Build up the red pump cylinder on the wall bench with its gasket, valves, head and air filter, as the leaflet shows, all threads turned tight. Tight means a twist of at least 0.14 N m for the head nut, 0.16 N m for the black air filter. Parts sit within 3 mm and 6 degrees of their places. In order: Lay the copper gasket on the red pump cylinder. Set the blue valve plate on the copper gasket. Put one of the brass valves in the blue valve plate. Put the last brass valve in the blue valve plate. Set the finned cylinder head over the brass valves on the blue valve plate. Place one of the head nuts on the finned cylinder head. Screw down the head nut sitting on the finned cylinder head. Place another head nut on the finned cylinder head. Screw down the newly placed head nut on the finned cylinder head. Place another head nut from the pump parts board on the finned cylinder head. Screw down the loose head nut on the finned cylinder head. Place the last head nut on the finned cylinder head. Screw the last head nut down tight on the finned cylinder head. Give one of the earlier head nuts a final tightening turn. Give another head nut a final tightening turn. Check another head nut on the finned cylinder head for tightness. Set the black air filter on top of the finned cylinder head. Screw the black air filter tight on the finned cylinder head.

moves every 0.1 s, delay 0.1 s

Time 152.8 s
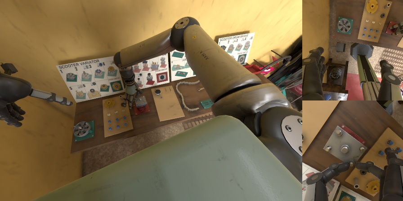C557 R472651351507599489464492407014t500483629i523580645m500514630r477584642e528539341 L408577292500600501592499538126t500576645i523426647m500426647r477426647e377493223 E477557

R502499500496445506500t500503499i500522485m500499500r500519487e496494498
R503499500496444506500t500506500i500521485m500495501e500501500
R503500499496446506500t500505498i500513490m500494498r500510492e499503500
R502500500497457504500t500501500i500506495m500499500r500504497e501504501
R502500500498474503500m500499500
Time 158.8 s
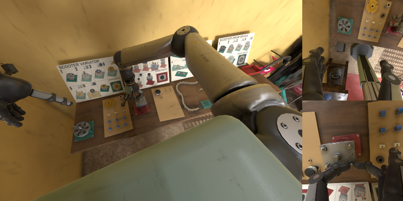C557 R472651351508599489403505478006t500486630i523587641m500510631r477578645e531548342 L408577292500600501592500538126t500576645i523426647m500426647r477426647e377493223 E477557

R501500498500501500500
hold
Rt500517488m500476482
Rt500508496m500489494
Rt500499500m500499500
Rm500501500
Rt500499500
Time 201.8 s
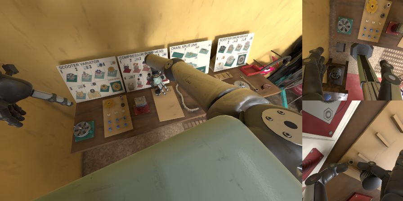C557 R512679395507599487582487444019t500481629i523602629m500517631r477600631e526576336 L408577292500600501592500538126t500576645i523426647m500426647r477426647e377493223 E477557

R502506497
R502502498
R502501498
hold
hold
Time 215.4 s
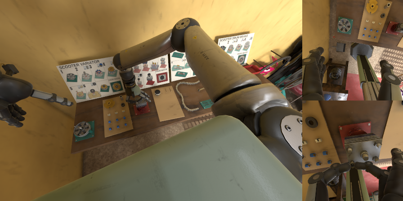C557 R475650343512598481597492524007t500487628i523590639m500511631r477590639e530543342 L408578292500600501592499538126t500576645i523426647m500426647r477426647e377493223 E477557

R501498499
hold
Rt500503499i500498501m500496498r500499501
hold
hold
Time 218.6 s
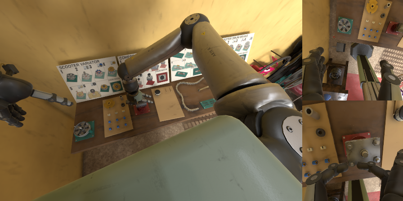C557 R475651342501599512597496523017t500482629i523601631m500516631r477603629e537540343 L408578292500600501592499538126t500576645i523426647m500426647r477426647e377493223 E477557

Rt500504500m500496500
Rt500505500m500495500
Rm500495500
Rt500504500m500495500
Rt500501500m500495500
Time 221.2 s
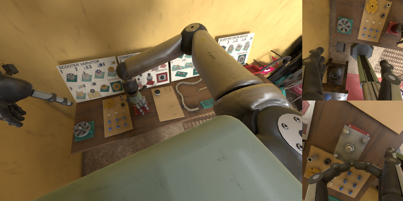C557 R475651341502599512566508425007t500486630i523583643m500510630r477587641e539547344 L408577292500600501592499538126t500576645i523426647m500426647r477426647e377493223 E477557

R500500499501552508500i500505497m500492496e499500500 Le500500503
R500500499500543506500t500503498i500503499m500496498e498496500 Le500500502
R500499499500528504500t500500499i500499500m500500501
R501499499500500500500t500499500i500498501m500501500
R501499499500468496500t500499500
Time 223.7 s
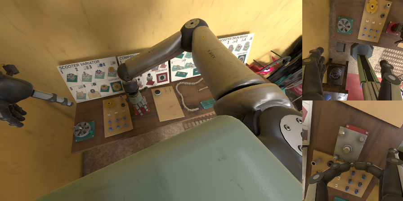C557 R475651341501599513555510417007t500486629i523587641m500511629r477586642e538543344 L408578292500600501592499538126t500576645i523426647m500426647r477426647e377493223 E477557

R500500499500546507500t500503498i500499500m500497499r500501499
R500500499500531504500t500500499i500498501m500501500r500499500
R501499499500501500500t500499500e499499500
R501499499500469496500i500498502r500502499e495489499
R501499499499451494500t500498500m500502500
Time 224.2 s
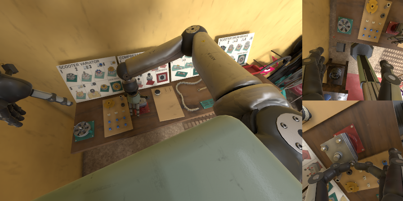C557 R475651341501599513495513401008t500486629i523587641m500511629r477582644e539548344 L408577292500600501592500538126t500576645i523426647m500426647r477426647e377493223 E477557

R501499499499445493500t500497500i500501499m500502500r500506497
R502499500500444493500t500496500i500502499m500503500
R502498500500445493500i500507496r500506496
R502499500499445492500t500499500i500512492m500502501r500510493e493484497
R501499500499444492500t500502499i500515489r500514489
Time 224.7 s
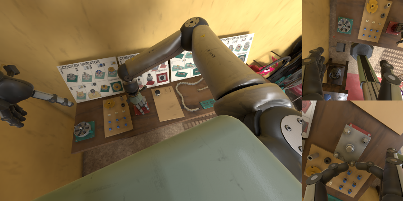C557 R475652341501599513581507441014t500482629i523586642m500514629r477586642e537542343 L408578292500600501592499538126t500576645i523426647m500426647r477426647e377494223 E477557

R501499500500445493500t500506499i500513489m500497501r500515488
R501499500500446493500t500502499i500508493m500499500r500511491
R501500500499460495500t500503499i500503497m500496498r500506495
R501499500500481498500t500502500i500504496m500498500r500504496
R501499499500496500500t500501500i500504497m500498500
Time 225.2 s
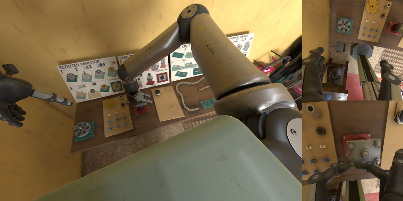C557 R475651342501599513594495533010t500485628i523599633m500513630r477600632e533534342 L408577292500600501592499538126t500576645i523426647m500426647r477426647e377493223 E477557

Rt500502499i500502498m500496499r500501499
Rt500504498i500498502m500492496r500498502
R502500499500510501500t500507496i500494505m500487493r500496503
R502500499500525503500t500509495i500494505m500485491r500495504e501505501
R502500499501539505500i500494505r500494504
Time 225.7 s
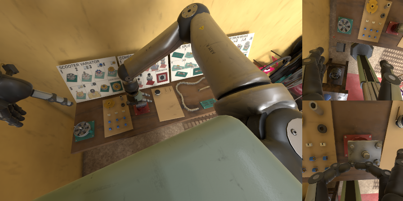C557 R475651342501599513595495531007t500486629i523598633m500511630r477596635e533534342 L408578292500600501592499538126t500576645i523426647m500426647r477426647e377493223 E477557

R501500499501549507500i500494504m500486492r500494504
R501500499500553508500t500508495m500488493
R501500499500554508500i500496502m500489494r500494504
R501501499501555507500t500507496i500495503m500490495r500494503e503514502
R500501499501556507500t500506496i500494503m500492496
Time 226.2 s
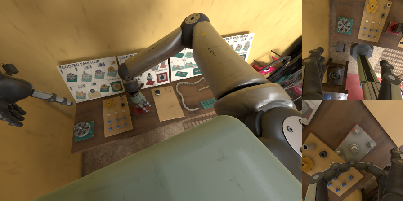C557 R475651341501599513584506446007t500486629i523589640m500511630r477589640e537541343 L408577292500600501592499538126t500576645i523426647m500426647r477426647e377493223 E477557

R500500499501556507500i500494503m500492497r500497501
R500500499500554508500t500505496m500493497r500496502
R501500499500545507500t500503498i500501500m500497499r500499501
R501500499501530504500t500501500i500503499m500499500r500501500e500504500
R501499499500502500500t500499500m500501500r500502499
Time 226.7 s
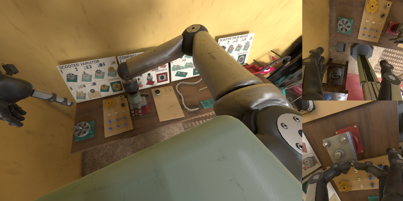C557 R475651341501599513500513401007t500486629i523583643m500510630r477582643e540548344 L408577292500600501592499538126t500576645i523426647m500426647r477426647e377493223 E477557

R501499499500469496500i500501499
R502499499500451494500t500498500m500502500
R502499500500445493500t500498500m500502500
R502499500499445492500t500497500m500503500e493487498
R501499500499444492500i500507496m500503500r500507496
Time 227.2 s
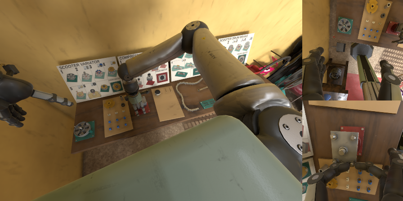C557 R475651341501599513550511414010t500484630i523585642m500512630r477584643e538545344 L408578292500600501592499538126t500576645i523426647m500426647r477426647e377493223 E477557

R501499500499445493500i500511493r500513492
R501499499499445493500t500502500i500516488m500501501r500517488e493486497
R501499500500444493500t500506500m500496501r500513490
R501499500500445493500t500504498i500506495m500497499r500507494
R501500500500455494500t500509495i500498502m500487493r500500499e491488496
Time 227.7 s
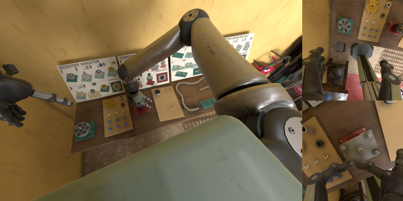C557 R475651342501599513600499500013t500484630i523600631m500514631r477600632e535536342 L408578292500600501592499538126t500576645i523426647m500426647r477426647e377493223 E477557

R501500500500470496500t500499500i500501499m500498500r500501499e495495498
R502500499500498500500t500504498i500499501m500493497r500499501e505511503
R502500499500530504500t500508495i500497502m500486492r500495504e509519505
R502500499500550507500t500511493i500495504m500482488
R501500499501556508500t500510494i500494505m500484490r500494505
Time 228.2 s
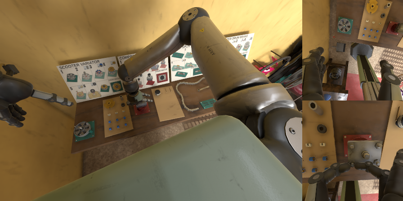C557 R476651342501599513597495526007t500486629i523599633m500511630r477600631e535537343 L408578292500600501592499538126t500576645i523426647m500426647r477426647e377493223 E477557

R501500499501556508500i500495504m500485491r500494505
R501500499501555508500t500509495m500487493r500493505e502509501
R501500499500556508500t500508495i500497502m500489494
R500500499500556507500t500507495m500490495
R500500499500555507500t500506496i500498501m500492497r500496503e503514501
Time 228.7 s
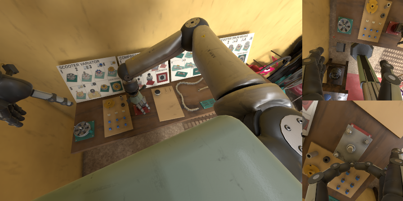C557 R475651341501599513571509430007t500486629i523591639m500511630r477590639e538544344 L408577292500600501592499538126t500576645i523426647m500426647r477426647e377493223 E477557

R500500499501555508500t500505496m500493497r500495503
R500500499501546507500t500503498m500497499r500498501e501506500 Le500500502
R500499499500531504500t500499500i500501499m500499500r500502499e496496499
R501499499500502500500m500501500
R501499499500469496500t500499500i500501500e496487499
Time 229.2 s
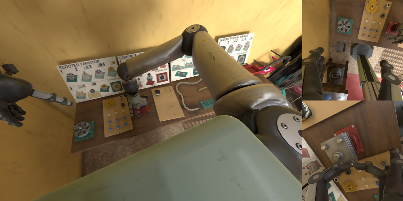C557 R475651341501599513490513401007t500486629i523589640m500511630r477586641e539547344 L408577292500600501592500538126t500576645i523426647m500426647r477426647e377493223 E477557

R502499500500450494500t500498500m500502500
R502499500500446493500t500498500m500502500r500501499e497491499
R502499500499445492500t500497500m500504500
R502499500499445492500i500505496m500503500r500504497
R501499500499444493500i500507495r500508494
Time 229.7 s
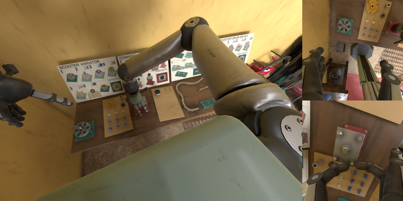C557 R475651341501599513566509426012t500484629i523590640m500513630r477589640e537542343 L408578292500600501592499538126t500576645i523426647m500426647r477426647e377493223 E477557

R501499499500444493500t500502500i500510492m500501501r500513490
R501499500500444493500t500505500i500510492m500497501e491485496
R501499500499445493500m500496501
R501500500499454494500t500501499m500499499r500502498e497499499
R501500500500471496500t500505497i500501499m500492496r500499501
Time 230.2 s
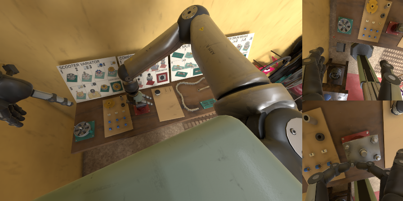C557 R475651342501599513598496521010t500486629i523600631m500513631r477602630e533534342 L408578292500600501592500538126t500576645i523426647m500426647r477426647e377493223 E477557

R502500500500498500500t500501500i500501499m500498500r500500499
R502499499501530504500t500502499m500496499r500499501
R502500499501550507500t500502498i500499500m500495497r500498502
R502500499501555508500t500504497i500498502m500493496r500498502
R501500499500555508500t500505497i500497502m500492496r500497502
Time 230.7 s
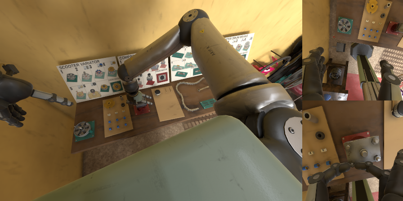C557 R475651342501599513600498505007t500486629i523600631m500511630r477600632e535538343 L408578292500600501592499538126t500576645i523426647m500426647r477426647e377493223 E477557

R501500498500555507500t500506497i500498502r500496503
R500500498501556507500i500498502m500491496r500496503e501509501
R500500499501555508500t500507496i500498501m500491495r500493505
R500500499501554508500i500497502m500490495
R500500499500555508500r500494504e503512501 Le501500503
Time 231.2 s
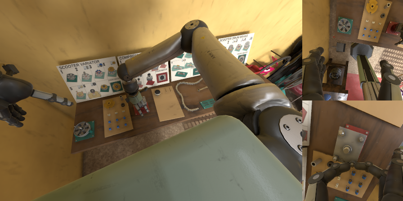C557 R475652341501599513554511417007t500486629i523594637m500511630r477595636e538545344 L408578292500600501592499538126t500576645i523426647m500426647r477426647e377493223 E477557

R500500499500546506500t500503498i500502499m500495498r500499500
R500499499500531504500t500500499i500504497m500500501r500504497e499503500
R500499499500516502500t500499500m500501500
R500499499500506501500i500503498
Rt500498500i500501499m500502499
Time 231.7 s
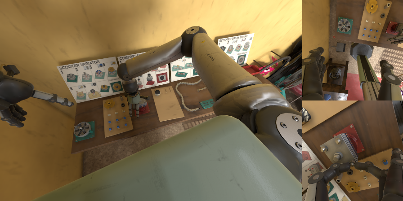C557 R475652341501599513486513402008t500486629i523592638m500511630r477593637e539549344 L408578292500600501592499538126t500576645i523426647m500426647r477426647e377494224 E477557

Rt500497500m500502500
Rt500496500i500502499m500503500r500502499
R502499500501498500500t500498500i500506496m500503501r500505496
R502499499500481498500i500507494r500506495e496492499
R502499499500460495500i500506495r500505495
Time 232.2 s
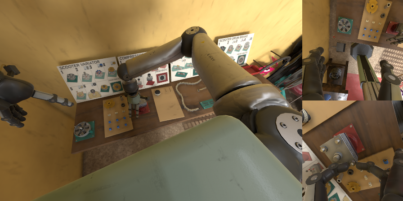C557 R475652341501599513489513401014t500482629i523597634m500515630r477597634e539549344 L408578292500600501592499538126t500576645i523426647m500426647r477426647e377494223 E477557

R502499499500448493500r500504497
R502500499499445492500m500501500r500503498
R501499500499444492500i500503497
R502499500499445493500e493485497
R502499500499445493500
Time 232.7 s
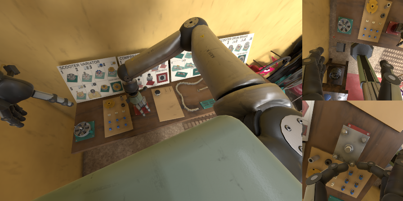C557 R475652341501599513577507436016t500482629i523601631m500516630r477603629e537542343 L408578292500600501592499538126t500576645i523426647m500426647r477426647e377494223 E477557

R501499500500444493500t500501500m500499500
R501499500500445493500t500505500m500495500
R501500500499447493500
R501499500499457494500t500501499m500499499e498498499
R501499500500473496500t500506497i500501499m500491495r500498502
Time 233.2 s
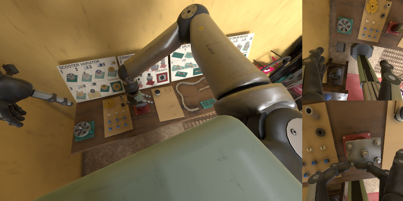C557 R475651342501599513593494537008t500486629i523599632m500512630r477603629e533534342 L408578292500600501592499538126t500576645i523426647m500426647r477426647e377493223 E477557

R502500499500504501500t500501500i500503497m500498500r500500499
R502500499501536505500t500501499i500503497m500496499r500499500
R502500499501552507500t500506496i500501499m500489494r500498502
R501500499501555508500t500510493i500497502m500483488r500496503
R501500499501555508500t500509494i500495504m500485491r500495504
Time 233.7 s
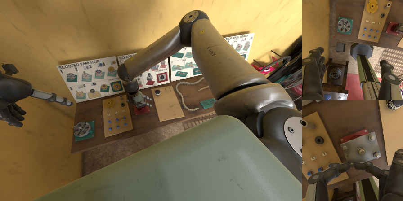C557 R476651342501599513600500491007t500486629i523598634m500511630r477598633e535538343 L408577292500600501592499538126t500576645i523426647m500426647r477426647e377493223 E477557

R501500499500556508500t500510495i500495504r500494505
R500500499500556508500t500509495i500497502m500487493r500493505e502509501
R500500499501555507500t500508495i500498502m500488494
R500500499501555507500t500507496i500498501m500490495
R500500499500555508500t500506496i500498501m500492496r500501499e504512501 Le500500502
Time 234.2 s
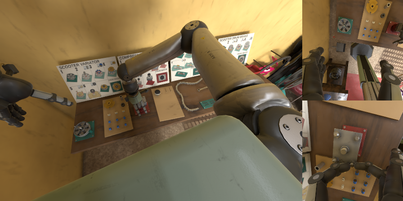C557 R475651341502599513542512410007t500486629i523591639m500510630r477587641e538545344 L408577292500600501592499538126t500576645i523426647m500426647r477426647e377493224 E477557

R500500499500543506500t500503498i500499500m500496498r500503498
R501499499500526504500t500499500i500504498m500500501
R501499499500495500500i500505497m500501500
R501499499500464495500t500499500r500503498
R501499499500449493500t500498500m500502500
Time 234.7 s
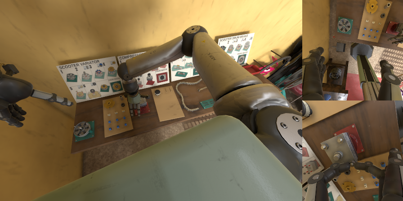C557 R475651341501599513505513401008t500485629i523589640m500511630r477587642e540548344 L408578292500600501592499538126t500576645i523426647m500426647r477426647e377493223 E477557

R502499500500445493500t500497500i500501499m500503500e493485498
R502499500499445493500t500496500m500503500
R502499500499445492500t500498500i500505496m500503500r500507496
R502499500500445493500i500510493r500512492
R501499500499444493500t500503500i500515488m500500501r500515488
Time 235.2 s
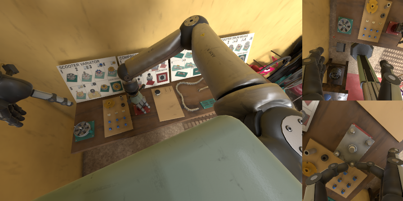C557 R475651342501599513588505454015t500482629i523589640m500515630r477589640e536541343 L408578292500600501592499538126t500576645i523426647m500426647r477426647e377493223 E477557

R501499500499445493500t500506500m500496501e491485496
R501500500500446493500t500505498i500507494m500495498r500505495
R501499500500457494500t500501500i500505495m500499500r500504497
R501499500500474496500t500499500m500498500e499500500
R502500499500505501500t500504497i500502498m500492496r500502498e507515504
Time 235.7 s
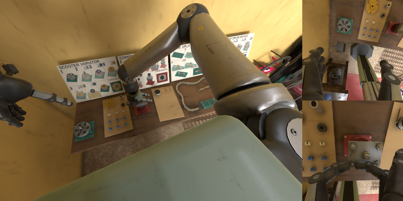C557 R475651342501599513591493541008t500486629i523599633m500512630r477600631e533534342 L408578292500600501592499538126t500576645i523426647m500426647r477426647e378493223 E477557

R502500499500536505500t500509494i500499500m500485491r500497502
R501500499500552508500t500511493i500496503m500483488r500494505
R501500499501556508500t500510494i500495504m500484490r500494505
R501500499501556507500t500509495i500496503m500485492r500494505
R501500499501555507500m500487493r500493505e502509501
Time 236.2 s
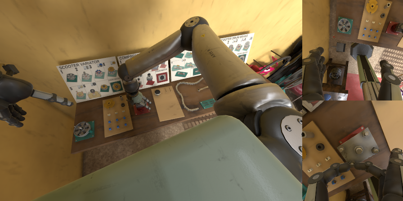C557 R475652342501599513595503469007t500486629i523591638m500511630r477596635e537542344 L408578292500600501592500538126t500576645i523426647m500426647r477426647e377493223 E477557

R500500499501555508500t500508495i500498501m500489494r500493505
R500500499501555508500t500507496m500490496r500493504e502510501 Le501500503
R500500499500556508500t500506496i500498501m500492496r500493504
R500500499500554508500t500505497i500498501m500493497r500496502e502509501
R500500499501542506500t500502499i500499501m500497499r500501500
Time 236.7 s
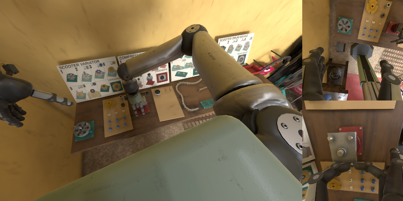C557 R475652341501599513521512403007t500486629i523588640m500510630r477586641e539548344 L408578292500600501592500538126t500576645i523426647m500426647r477426647e377493223 E477557

R500499499501526503500t500499500i500501500m500500499r500504498
R501499499500495499500m500501500e498496500
R501499500499465495500t500499500
R502499500499449493500t500498500i500501499m500502500
R502499500499444493500t500497500m500503500
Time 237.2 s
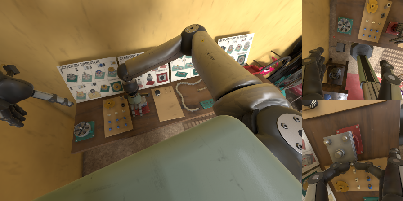C557 R475652341502599513534512407010t500485629i523588641m500512630r477589640e538546344 L408578292500600501592499538126t500576645i523426647m500426647r477426647e377494223 E477557

R502499500499444493500t500496500m500504500e494486498
R502499500500444493500t500498500i500507495r500505496
R501499499500445493500r500509493
R501499499499445492500t500503500i500516488m500500501r500513490e493485497
R501499500499444492500t500506500m500496501
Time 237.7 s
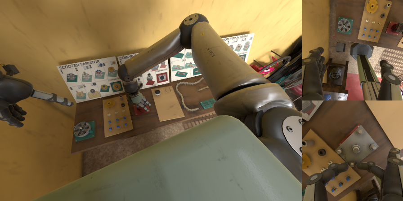C557 R475652341501599513596503473016t500482629i523590639m500516630r477595635e536540343 L408578292500600501592499538126t500576645i523426647m500426647r477426647e377493223 E477557

R501499500499446493500
R501499500499464496500t500501499m500498499
R501499500500486498500t500505497i500501499m500491495r500498501
Rt500510493i500497503m500484490r500495504
R502500499500500500500t500512493i500494505m500483489r500494505
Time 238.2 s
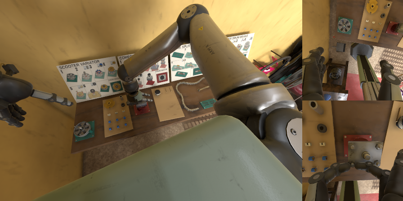C557 R475652342502599513593494536008t500486629i523600631m500512630r477601631e533534342 L408578292500600501592499538126t500576645i523426647m500426647r477426647e377493223 E477557

Rt500511493i500492506m500484490r500494505
R502500499500501501500t500510494i500493505m500485491r500494505
R502500499500513502500t500509495i500494504m500487493r500493505
R502500498500528504500t500508495i500494504m500488493r500493505
R502500498501541505500i500493504m500489494r500493504e502511502
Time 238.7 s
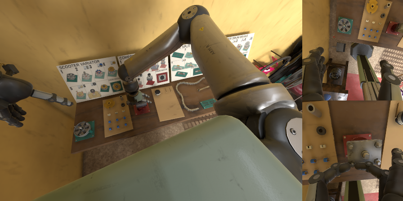C557 R475652342501599513599497517007t500487629i523590639m500511630r477591639e534536342 L408578292500600501592499538126t500576645i523426647m500426647r477426647e377493223 E477557

R502501498501550507500t500507496m500490495r500494504
R501501498501554508500i500496502m500491495r500495503
R501500497500556508500t500506496i500495502m500491496r500495502e504515502
R501501498500556508500i500495502m500492496r500498501
R500501498500556508500i500495502m500493497r500498501
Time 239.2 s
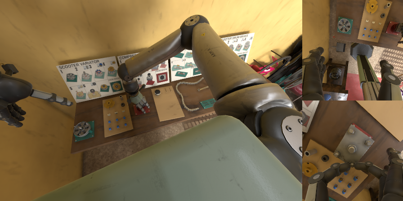C557 R475651341501599513567509427007t500486629i523581643m500511629r477583643e537542344 L408577292500600501592499538126t500576645i523426647m500426647r477426647e377493223 E477557

R500500498501555507500i500497502r500496502
R500500498501554507500t500506497i500498501m500494498r500497501
R500500499500543506500t500502499i500500499m500497499r500500499e502508500
R500499499500527504500t500499500i500501499m500500499r500503499
R500499499500496500500i500502499m500501500r500503499
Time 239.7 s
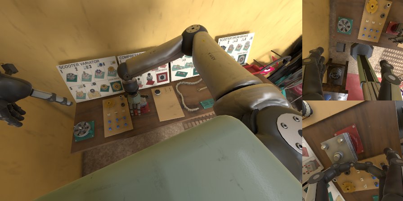C557 R475651341501599513490513401007t500486630i523578644m500511629r477581643e539548344 L408577292500600501592500538126t500576645i523426647m500426647r477426647e377493223 E477557

R501499499500464495500t500499500
R501499499500448493500t500498500m500502500
R501499499500445493500t500497500m500503500
R502499500499445493500t500497500i500501499m500503500r500501499e494485498
R502499500499445493500i500511494m500503501r500510494
